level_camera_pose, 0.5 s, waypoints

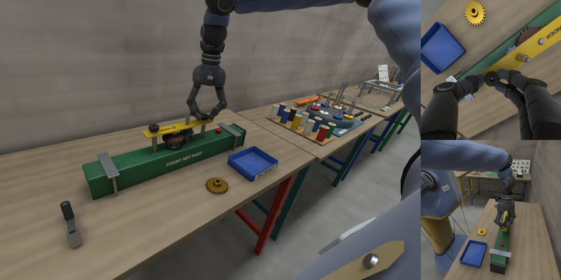R 15 292 671, 0 100 0, -100 0 5, 21, tips 0 -23 175, 15 22 177, -15 19 177. Camera 472, 6 51 86, 99 -11 0
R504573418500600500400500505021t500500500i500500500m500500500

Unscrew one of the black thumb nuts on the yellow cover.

R503573418500600500439500421006t500516494i500489497m500491497
